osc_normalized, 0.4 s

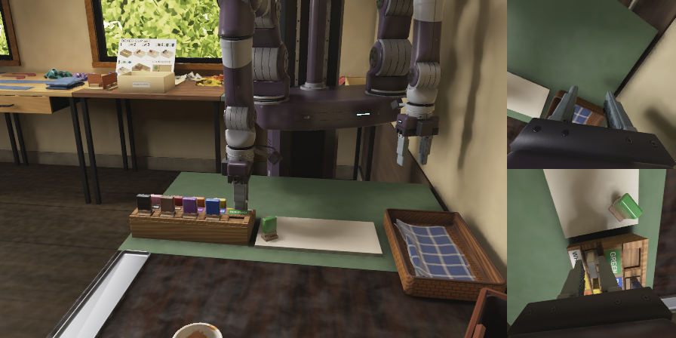R 274 -305 65, 0 0 -100, 94 -35 0, 28. L 276 160 146, 0 0 -100, 5 100 0, 50. Base. Camera 1214 -479 525, -91 20 -36, 21 98 0

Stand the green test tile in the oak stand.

[0.026, 0.015, 0.182, 0.000, -0.001, 0.009, 0.40, 0.000, 0.000, 0.000, 0.000, 0.000, 0.000, -0.06, 0.000, 0.000, 0.000]
